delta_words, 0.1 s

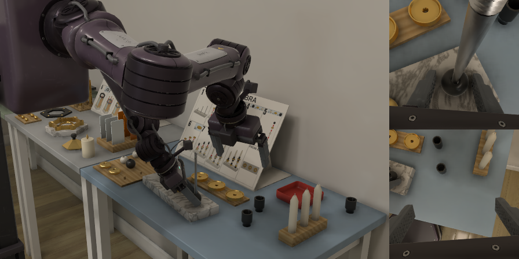R 113 439 1028, 23 90 36, 84 0 -55, 110. L 2 663 1238, 61 79 6, 9 0 -100, 48. Base. Camera 709, 0 34 94, 100 0 0

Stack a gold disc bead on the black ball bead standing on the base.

R right 0 L left 12 up 5 near 1 tipaway 0 B500500500
